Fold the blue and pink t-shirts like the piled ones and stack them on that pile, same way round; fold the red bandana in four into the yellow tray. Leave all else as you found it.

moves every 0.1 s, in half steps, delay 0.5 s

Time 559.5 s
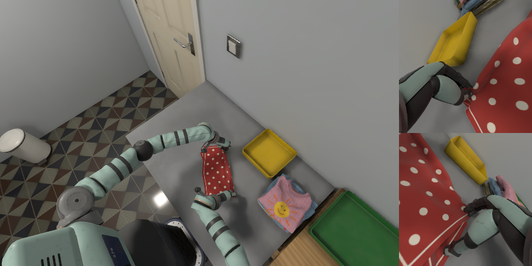C561 R499740294507600503593493536075t513493604i518580605m503580605e506677220 L502738357500600500400500506000t511462602i517454605m503455604e411681336

R494502497499504498500i500502500m500503500e494498510
R493502499499504498500t501498499i500502500m500503500
R495502498500504500500i500502499m500503500
R494502497500504500500t501497499i500502499m500503500
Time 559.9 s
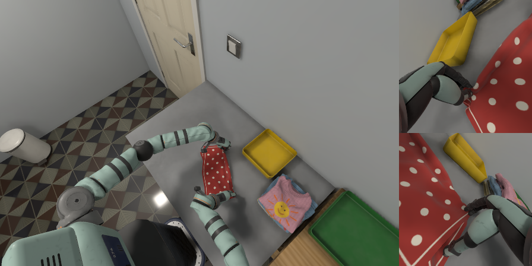C561 R498740294506600503594493533078t513492604i518583605m503583605e506677220 L502738357500600500400500506000t511462602i517454605m503455604e411681336

Rt501498499
R495500498
hold
Rt500501500
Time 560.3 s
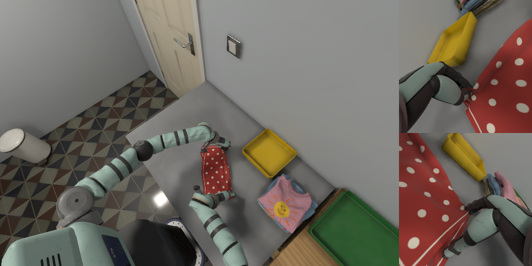C561 R497740294506600502595494530081t513490603i518586605m503587605e505677222 L502738357500600500400500506000t511462602i517454605m503455604e411681336

Rt501502500
Rt501503501
Rt501503501
Rt502504501
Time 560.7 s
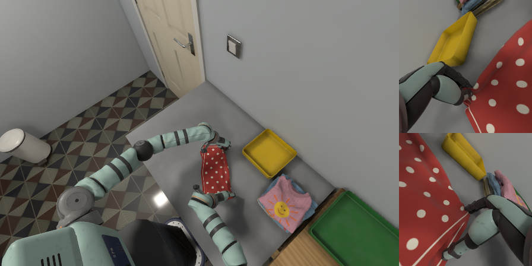C561 R496740294506600502596494529081t513488602i518585606m503589605e504677222 L502738357500600500400500506000t511462602i517454605m503455604e411681336

Rt502505501i500503499m500499500
R501490497t503505501m501500500
R501480497t502505500m500499500
R499476498t500501501
R499476498500502500500t499499501i500501500m500497500
R499482498500504500500t498499501i500499500
R499488498500506500500t498502501i500499500m500499500
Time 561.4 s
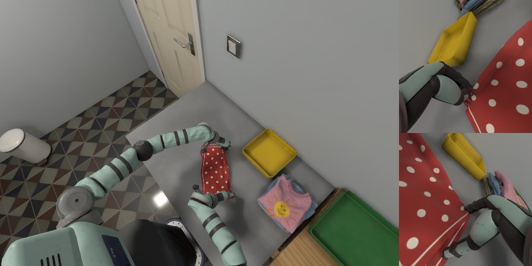C561 R496740294506600502595494529081t514491603i518585605m503589605e504677222 L502738357500600500400500506000t511462602i517454605m503455604e411681336

R502492499500506500500t498503501
R505494502500508500500t499508501i500497501m500498500
R505494502501508502500t499504500i500496500m500496500
R505494502501508502500t500503500i500495500m500495500
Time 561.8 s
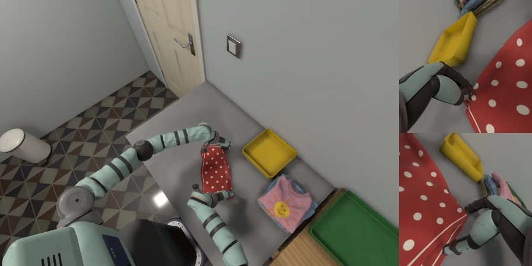C561 R496736294506600502596494528081t515493604i518586605m503588605e505676222 L502738357500600500400500506000t511462602i517454605m503455604e411681336

R508494502500508500500t500502499m500495500
R508494502500508500500t500503500i500497500m500495500
R509494504500508500500t500504500i500496500m500495500
R509496504500508500500t500505500m500495500
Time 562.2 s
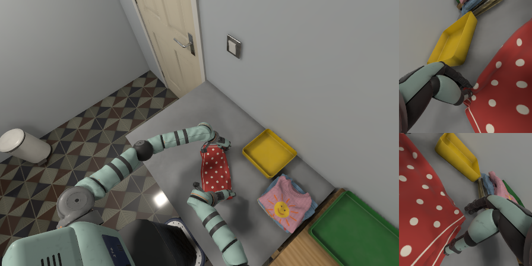C561 R497735295505600501597494523074t513498605i518584606m504586605e505675223 L502738357500600500400500506000t511462602i517454605m503455604e411681336

R511496503501508502500i500497500m500495500
R508496502501506502500t500504500i500496500m500495500
R508496502500508500500t500504500m500495500
R508496502500508500500t500504500i500496500m500495500
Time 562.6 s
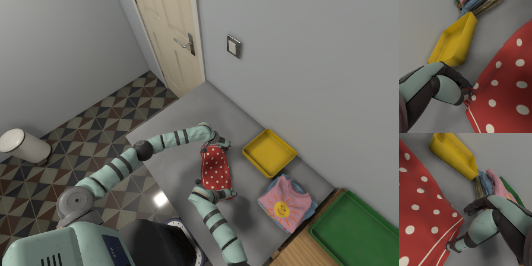C561 R499734296505600501598495517065t513501605i518579606m504579605e504675225 L502738357500600500400500506000t511462602i517454605m503455604e411681336

R508496502500506500500t500504500i500496500m500495500
R508496502500506500500t500504500m500495500
R508498502500506500500t500504500i500496500m500495500
R507500501500504500500t500504500i500496500m500495500
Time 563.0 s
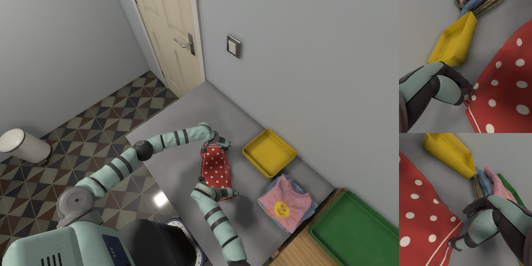C561 R501734297504600501599496512056t513505605i518575606m504574605e503675226 L502738357500600500400500506000t511462602i517454605m503455604e411681336

R507500501500504500500t500504500i500496500
R507500501500504500500t500504500i500495500m500496500
R505502502500504500500t500504500i500495500
R504502500502504499500t500501500i500498500m500499500
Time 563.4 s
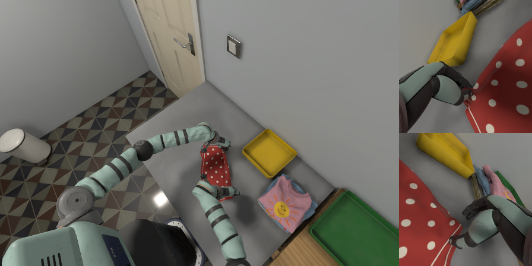C561 R503734298504600500600496506046t513510605i517570606m504567605e502674227 L502738357500600500400500506000t511462602i517454605m503455604e411681336

R502502499502504499500t500509498i500493499m500496499
R501504497t500502500i500497500m500499500
R499508498t500506499i500495499m500497499
R498512497t500498500i500501500m500501500
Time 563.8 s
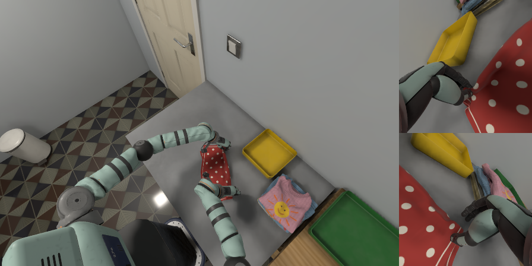C561 R505734299504600500600496503037t513514605i517565606m504563605e501675228 L502738357500600500400500506000t511462602i517454605m503455604e411681336

R498514497t500499500
R499514498
R499508498
hold
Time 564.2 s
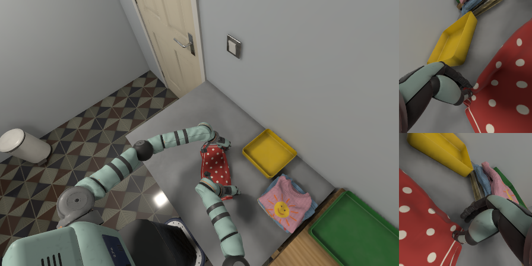C561 R505736299504600500600496501027t513520604i517559605m504560605e500676229 L502738357500600500400500506000t511462602i517454605m503455604e411681336

hold
Ri500499500m500499500
Rt500502500i500498500
R498500497t501511498i500493498m500497499
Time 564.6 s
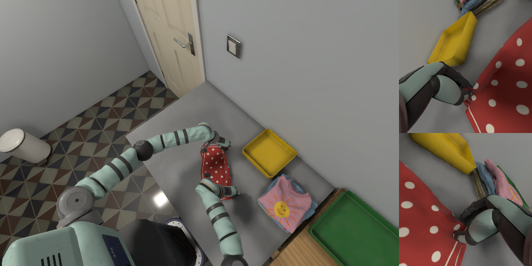C561 R505740299504600500600496501028t513519604i517560605m504560605e499678229 L502738357500600500400500506000t511462602i517454605m503455604e411681336

Rt500503500i500496500m500496500
R498498497t500502501i500497501
R496498497501500502500t500500501i500499501m500497501
Ri500498500m500496500
Rt501507498i500493498m500497499
R498498497t502517494i500486496m500494498
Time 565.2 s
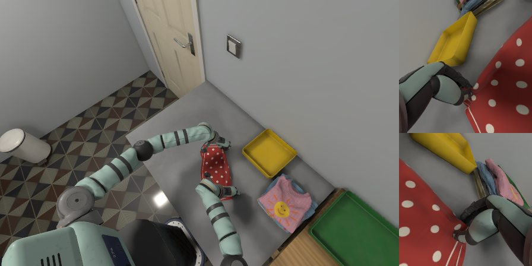C561 R505740299504600500600496501020t513524603i517556604m504559604e499678229 L502738357500600500400500506000t511462602i517454605m503455604e411681336

R496498497t503524490i499483494m500492497
Ri499487494
Rt502517492i499488494m500494498
R498496497t502517492i500487495
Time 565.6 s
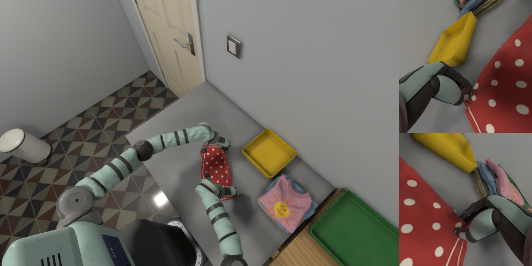C561 R505740299503600501600497501016t513526604i517554605m504555605e500678229 L502738357500600500400500506000t511462602i517454605m503455604e411681336

R496496497t503517492
Rt503518492i501485494m500495499
Rt503519491i501484493m500494498
hold
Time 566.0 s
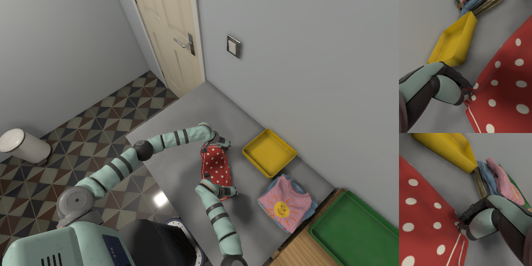C561 R504740299503600501600497501000t513535601i516547604m504548603e499678229 L502738357500600500400500506000t511462602i517454605m503455604e411681336

Ri501483493m500494498
Rt503520490
hold
Ri503483492m501494497
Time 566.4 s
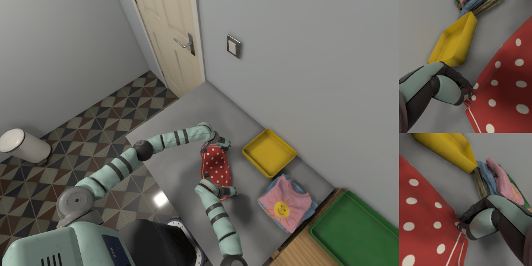C561 R504740299503600501600497501000t513536602i516548604m503547603e499678229 L502738357500600500400500506000t511462602i517454605m503455604e411681336

R496492497t504521489 L498490497
R493482499498498501500 L496482497
R491474500498496501500i500483492 L495474498
R488470500501496502500 L495468498
R487466498501496502500 L493464499
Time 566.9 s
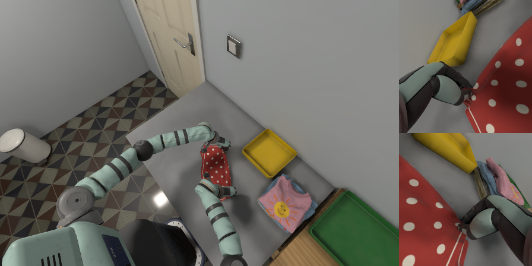C561 R504740299503600501600497501000t512535602i514547605m503546604e499678229 L502738357500600500400500506000t511462602i517454605m503455604e411681336

R486464499500494500500i497486493m500494497 L493462499
R484462500500492500500e505476504 L491462500e492480511
R481462499500492500500t504520490 L488460500e487478514
R478460498500492500500 L481460499e481482515
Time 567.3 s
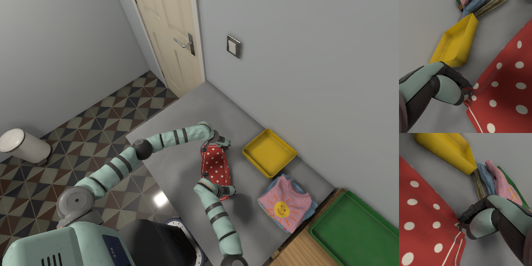C561 R503736300503600500600497503000t513535602i519545604m504546604e500676229 L502734357500600500400500506000t511462602i517454605m503455604e410679338

R477458499500492500500 L477460499
R474454498500490500500t505520490i499485493 L474456498501502497500
R470454496500490500500 L469458497
R468456495499490498500 L466458496
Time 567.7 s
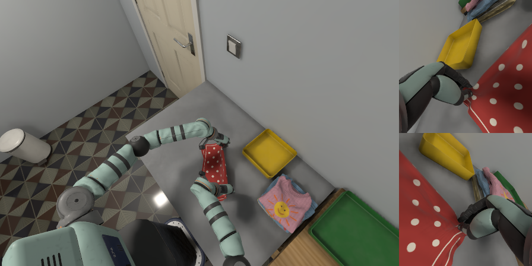C561 R500730300502600501600498507000t511537602i518544604m504546603e501672229 L500728358500600500400500506000t511462602i517454605m503455604e408676340

R466456496499488498500m500493498 L464458497
R466458496500488500500 L464460497500502500500
R466460496500490500500 L464462497499502498500
R464460497500490500500t505521489m501493497 L465464499
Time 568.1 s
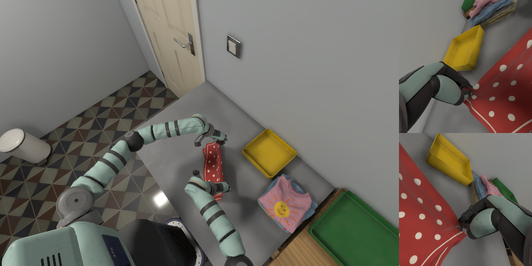C561 R495721300502600501599497514000t511537602i517544604m504546603e503667230 L496719358501600500400501507000t511462602i517454605m503455604e401672345

R462464498500488500500i499485492 L463466500
R461466496500488500500 L464466497
R461466496500490500500 L464466497500502500500
R462468498500490500500 L464468497
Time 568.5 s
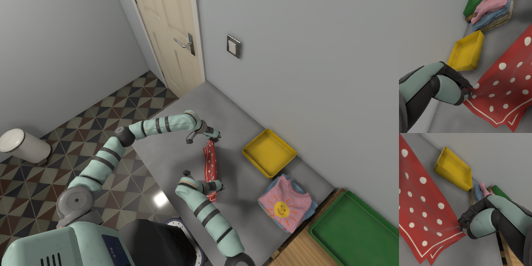C561 R487711300503600501597497523000t510537602i517544604m503545604e503660232 L487710358502600501400502508000t511462602i517454605m503455604e390668350

R462472498500490500500 L465472499
R464474497500490500500e487490514 L467476498
R467476498498492501500e490492510 L467478498499502498500
R469476497500492500500 L469478497
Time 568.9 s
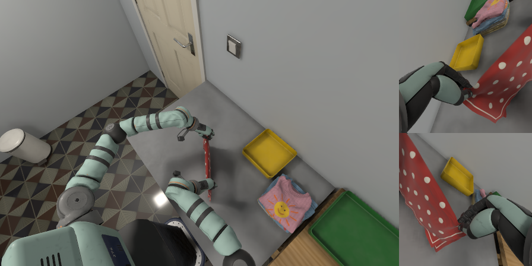C561 R480705300504600501595496530000t511537602i518543604m504545604e502655234 L480704359502600500400502508000t511462602i517454605m503455604e384665351

R469480497500492500500 L471480498
R473484497501494502500e490478510 L474482498
R476484497501494502500e490472508 L477484496
R483488498500496500500e490482508 L483488498
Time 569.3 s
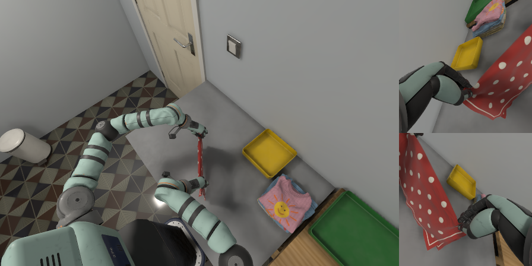C561 R471698300504600501592496538000t511537602i519543604m504546604e499650237 L472698359503600500400503509000t511462602i517454605m503455604e374660353

R492492498
R498496497 L498498497
hold
hold
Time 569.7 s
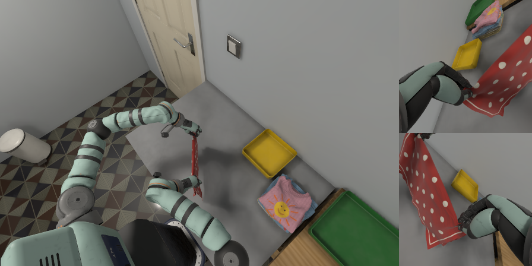C561 R464695301503600502590496543000t511537602i519543604m504546604e496644240 L466694359504600500400504509000t511462602i517454605m503455604e369658353

hold
hold
L499496498
hold
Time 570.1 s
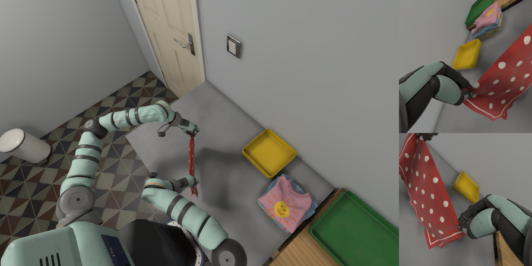C561 R463694301503600502590496544000t511537602i519543604m504546604e496643240 L464694359504600500400504509000t511462602i517454605m503455604e368657353

hold
hold
hold
hold
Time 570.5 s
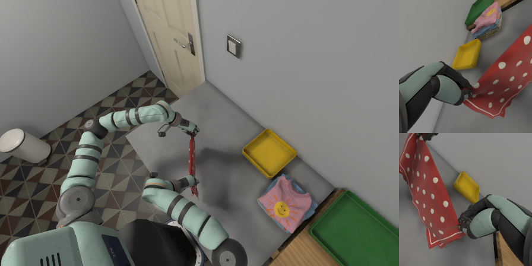C561 R463694301503600502590496544000t511537602i519543604m504546604e496643240 L464694359503600500400503509000t511462602i517454605m503455604e368657353

hold
hold
R500508496 L501508497
R501520497500502500500 L501520497
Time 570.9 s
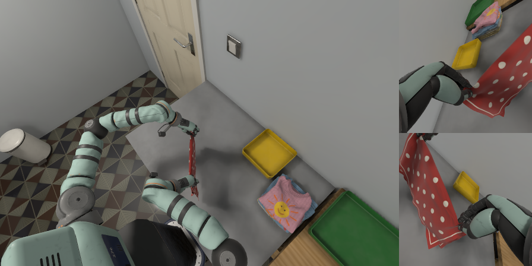C561 R463694301503600502590496544000t511537602i519543604m504546604e496643240 L464694359503600500400503509000t511462602i517454605m503455604e368657353

R501526497 L501526497
R501526497500502500500 L501526497
R502524499502502499500 L502524495
R502522499502504499500 L503520494
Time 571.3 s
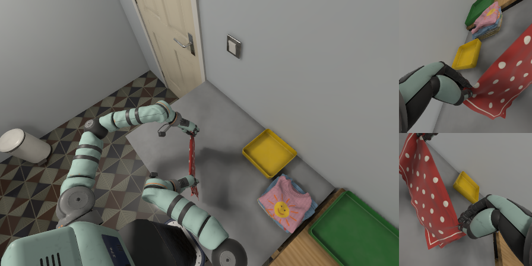C561 R463694301503600502590496544000t511537602i519543604m504546604e496644240 L464694359504600500400504509000t511462602i517454605m503455604e368658353

R506520499500504500500 L506518494
R511518499500504500500 L509516495
R517514497501506502500 L516514496
R526510497501506502500e510524490 L526512497501500502500
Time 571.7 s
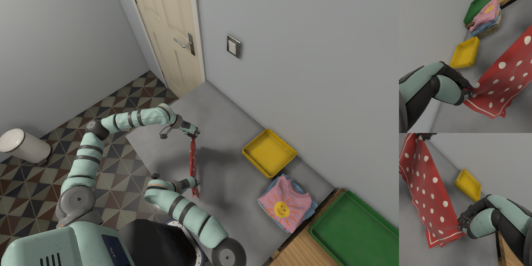C561 R463700301503600501590497543000t511537602i519543604m504546604e495647241 L465700359503600500400503509000t511462602i517454605m503455604e368660353

R535510497498506501500 L535510497
R541512496498508501500 L541510496501500502500
R540514494501508502500 L539512497
R537514496501508502500 L537514496
